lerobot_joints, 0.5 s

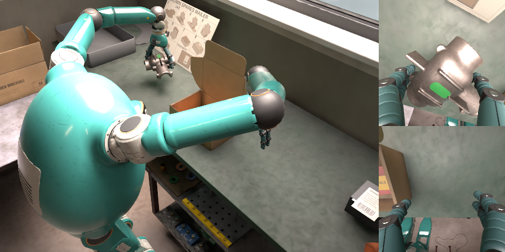R joints 118 71 -107 104 -71 70 -45, 476 -238 151, 0 0 -100, 7 -100 0, 122, tips 0 -70 146, 12 69 147, -12 69 147. L joints 89 74 -79 69 -80 82 -56, 552 435 109, -1 0 -100, 34 -94 0, 116, tips 0 69 147, 12 -59 147, -12 -70 148. Torso joints 463. Base. Camera -275 -849 982, 47 60 -64, 79 -62 0
{"right_j1.pos": 118.2, "right_j2.pos": 70.6, "right_j3.pos": -107.2, "right_j4.pos": 103.6, "right_j5.pos": -71.0, "right_j6.pos": 70.3, "right_j7.pos": -44.5, "right_grip.pos": 97, "right_thumb_x.pos": 0.0, "right_thumb_y.pos": -70.3, "right_thumb_z.pos": 145.6, "right_index_x.pos": 11.5, "right_index_y.pos": 69.3, "right_index_z.pos": 146.7, "right_middle_x.pos": -11.5, "right_middle_y.pos": 69.1, "right_middle_z.pos": 146.8, "left_j1.pos": 88.6, "left_j2.pos": 73.6, "left_j3.pos": -79.3, "left_j4.pos": 68.5, "left_j5.pos": -80.2, "left_j6.pos": 82.5, "left_j7.pos": -56.2, "left_grip.pos": 92, "left_thumb_x.pos": 0.0, "left_thumb_y.pos": 68.6, "left_thumb_z.pos": 147.4, "left_index_x.pos": 11.5, "left_index_y.pos": -59.2, "left_index_z.pos": 147.4, "left_middle_x.pos": -11.5, "left_middle_y.pos": -70.3, "left_middle_z.pos": 147.8, "t1.pos": 463.4, "forward.pos": 0.0, "left.pos": 0.0, "turn_left.pos": 0.0}

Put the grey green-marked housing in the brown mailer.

{"right_j1.pos": 118.2, "right_j2.pos": 70.7, "right_j3.pos": -107.2, "right_j4.pos": 103.6, "right_j5.pos": -71.1, "right_j6.pos": 70.2, "right_j7.pos": -44.5, "right_grip.pos": 96, "right_thumb_x.pos": 0.0, "right_thumb_y.pos": -69.8, "right_thumb_z.pos": 145.8, "right_index_x.pos": 11.5, "right_index_y.pos": 68.9, "right_index_z.pos": 146.1, "right_middle_x.pos": -11.5, "right_middle_y.pos": 69.1, "right_middle_z.pos": 146.7, "left_j1.pos": 90.8, "left_j2.pos": 79.8, "left_j3.pos": -77.7, "left_j4.pos": 96.4, "left_j5.pos": -80.9, "left_j6.pos": 82.7, "left_j7.pos": -27.9, "left_grip.pos": 81, "left_thumb_x.pos": 0.0, "left_thumb_y.pos": 32.9, "left_thumb_z.pos": 151.6, "left_index_x.pos": 11.5, "left_index_y.pos": -29.9, "left_index_z.pos": 148.0, "left_middle_x.pos": -11.5, "left_middle_y.pos": -39.5, "left_middle_z.pos": 153.1, "t1.pos": 463.6, "forward.pos": 0.0, "left.pos": 0.0, "turn_left.pos": 0.0}
